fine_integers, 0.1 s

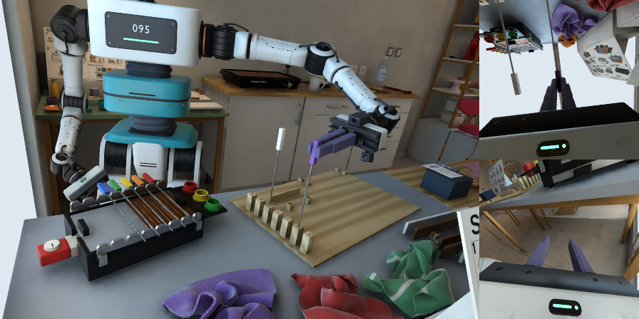R 298 -33 676, 42 82 -39, 71 -56 -43, 50. L 511 461 1018, 56 -81 -18, 82 58 -2, 11. Base. Camera 1137 244 1241, -92 8 -38, 4 99 11
29779,-3318,67578,-20186,-6448,-9847,5004,51068,46133,101815,8195,16050,-7077,1073,0,0,0

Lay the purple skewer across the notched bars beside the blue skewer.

29787,-3325,67586,-20181,-6448,-9853,5004,51069,46133,104715,8188,16055,-7082,0,-2,2,0
